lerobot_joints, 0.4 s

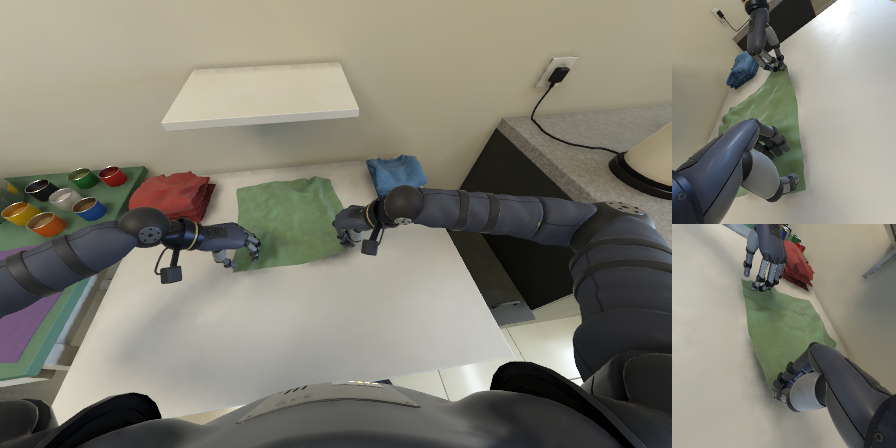R joints 69 45 -87 121 56 -53 26, 441 -55 45, 0 0 -100, 57 82 0, 0, tips 14 38 125, 22 49 125, 4 49 125, -13 47 122, -28 49 110. L joints 49 72 -67 122 85 -47 -23, 412 215 34, 0 0 -100, -42 91 0, 34, tips 15 -22 124, 21 -71 125, 4 -71 125, -13 -72 122, -28 -73 110. Torso joints 628. Base. Camera 124 -5 551, 60 -4 -80, -7 -100 0
{"right_j1.pos": 68.5, "right_j2.pos": 45.3, "right_j3.pos": -86.7, "right_j4.pos": 121.2, "right_j5.pos": 55.8, "right_j6.pos": -53.4, "right_j7.pos": 26.0, "right_grip.pos": 0, "right_thumb_x.pos": 13.9, "right_thumb_y.pos": 37.8, "right_thumb_z.pos": 125.1, "right_index_x.pos": 21.5, "right_index_y.pos": 49.4, "right_index_z.pos": 125.4, "right_middle_x.pos": 3.8, "right_middle_y.pos": 49.4, "right_middle_z.pos": 125.4, "right_ring_x.pos": -12.7, "right_ring_y.pos": 47.0, "right_ring_z.pos": 121.9, "right_little_x.pos": -27.6, "right_little_y.pos": 49.0, "right_little_z.pos": 109.5, "left_j1.pos": 49.1, "left_j2.pos": 72.3, "left_j3.pos": -67.3, "left_j4.pos": 121.9, "left_j5.pos": 85.1, "left_j6.pos": -47.2, "left_j7.pos": -23.1, "left_grip.pos": 35, "left_thumb_x.pos": 15.1, "left_thumb_y.pos": -22.2, "left_thumb_z.pos": 123.9, "left_index_x.pos": 21.4, "left_index_y.pos": -71.2, "left_index_z.pos": 125.5, "left_middle_x.pos": 3.7, "left_middle_y.pos": -71.3, "left_middle_z.pos": 125.1, "left_ring_x.pos": -12.9, "left_ring_y.pos": -71.7, "left_ring_z.pos": 121.9, "left_little_x.pos": -27.8, "left_little_y.pos": -73.4, "left_little_z.pos": 109.7, "t1.pos": 628.3, "forward.pos": 0.0, "left.pos": 0.0, "turn_left.pos": 0.0}

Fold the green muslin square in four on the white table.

{"right_j1.pos": 68.5, "right_j2.pos": 45.3, "right_j3.pos": -86.7, "right_j4.pos": 121.2, "right_j5.pos": 55.8, "right_j6.pos": -53.4, "right_j7.pos": 26.0, "right_grip.pos": 0, "right_thumb_x.pos": 15.4, "right_thumb_y.pos": 49.3, "right_thumb_z.pos": 121.6, "right_index_x.pos": 20.6, "right_index_y.pos": 43.4, "right_index_z.pos": 123.2, "right_middle_x.pos": 4.1, "right_middle_y.pos": 46.7, "right_middle_z.pos": 124.0, "right_ring_x.pos": -12.7, "right_ring_y.pos": 47.7, "right_ring_z.pos": 121.8, "right_little_x.pos": -27.5, "right_little_y.pos": 49.4, "right_little_z.pos": 109.5, "left_j1.pos": 48.5, "left_j2.pos": 71.2, "left_j3.pos": -67.6, "left_j4.pos": 120.0, "left_j5.pos": 87.5, "left_j6.pos": -47.5, "left_j7.pos": -28.9, "left_grip.pos": 35, "left_thumb_x.pos": 15.2, "left_thumb_y.pos": -22.8, "left_thumb_z.pos": 124.4, "left_index_x.pos": 21.3, "left_index_y.pos": -71.3, "left_index_z.pos": 125.5, "left_middle_x.pos": 3.8, "left_middle_y.pos": -71.7, "left_middle_z.pos": 125.6, "left_ring_x.pos": -12.8, "left_ring_y.pos": -71.8, "left_ring_z.pos": 121.9, "left_little_x.pos": -27.7, "left_little_y.pos": -73.7, "left_little_z.pos": 109.7, "t1.pos": 628.3, "forward.pos": 0.1, "left.pos": 0.0, "turn_left.pos": 0.0}
